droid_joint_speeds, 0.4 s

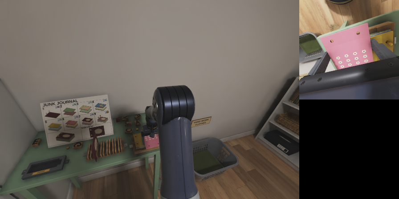R joints 13 36 90 0 55 -5, 491 -98 72, -1 0 -100, 13 99 0, 104. Torso joints 498. Base. Camera 24 118 696, 78 -33 -53, -39 -92 0

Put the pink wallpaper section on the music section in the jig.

[-0.09, 0.00, -0.16, 0.01, 0.15, 1.63, 0.17, 0.000, 0.000, 0.000, 0.000]
